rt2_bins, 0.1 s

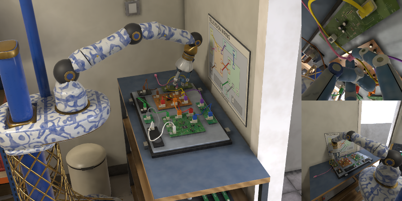R 591 151 78, -36 10 -93, 27 -94 -20, 18, tips 0 28 102, 12 2 148, -11 3 148. Base. Camera 104 -1693 1053, 16 86 -49, 97 -22 -6

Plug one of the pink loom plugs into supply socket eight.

0 128 128 132 136 124 121 249 128 128 128 128 128 128 128 128 128 128 128 128
